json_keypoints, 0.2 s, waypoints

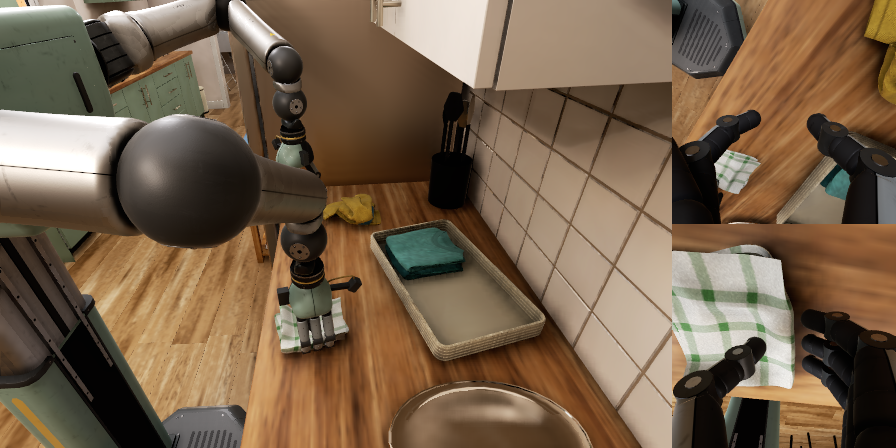R 470 -48 950, -1 0 -100, 22 -97 0, 30, tips 0 -25 145, 23 23 147, 0 23 147, -23 23 147. L 433 296 1079, -1 0 -100, 83 55 -1, 39, tips 0 29 145, 23 -103 129, 0 -28 146, -23 -100 131. Base. Camera 524 -529 1524, 0 84 -55, 100 -3 -4
{"right": {"points": [470.3, -47.9, 1069.8, 463.9, -23.6, 949.8, 475.1, -72.4, 949.8], "thumb": [0.0, -24.8, 144.8], "index": [23.0, 22.9, 146.6], "middle": [0.0, 23.0, 146.5], "ring": [-23.0, 22.9, 146.6]}, "left": {"points": [434.2, 296.0, 1199.2, 458.1, 312.2, 1079.0, 408.5, 279.5, 1079.4], "thumb": [0.0, 29.4, 144.8], "index": [23.0, -102.9, 128.9], "middle": [0.0, -27.8, 146.4], "ring": [-23.0, -100.4, 131.2]}, "base": [0.0, 0.0, 0.000]}

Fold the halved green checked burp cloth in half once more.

{"right": {"points": [469.5, -45.7, 1063.1, 463.1, -21.0, 943.1, 474.5, -70.4, 943.0], "thumb": [0.0, -25.1, 145.0], "index": [23.0, 23.4, 146.7], "middle": [0.0, 23.5, 146.6], "ring": [-23.0, 23.4, 146.7]}, "left": {"points": [434.2, 296.1, 1199.1, 458.3, 312.4, 1079.0, 408.5, 279.5, 1079.3], "thumb": [0.0, 30.1, 144.7], "index": [23.0, -102.9, 129.0], "middle": [0.0, -28.1, 146.6], "ring": [-23.0, -103.2, 128.9]}}
